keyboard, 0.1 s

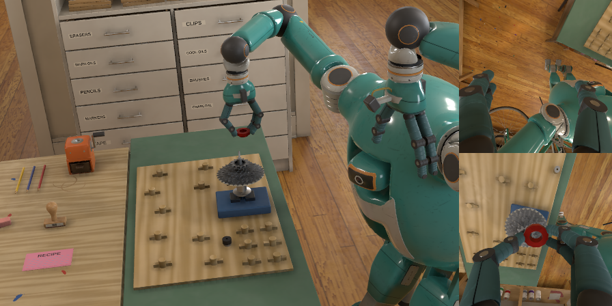R -26 857 1740, 2 100 1, 94 -2 33, 32, tips 0 -25 145, 12 25 146, -12 24 146. L 269 621 1127, 0 100 0, -42 0 91, 126, tips 0 75 145, 12 -74 147, -12 -74 147. Base. Camera 1092, -3 47 88, 100 7 0

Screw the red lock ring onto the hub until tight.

R> a4 f11 s10 q7 x15
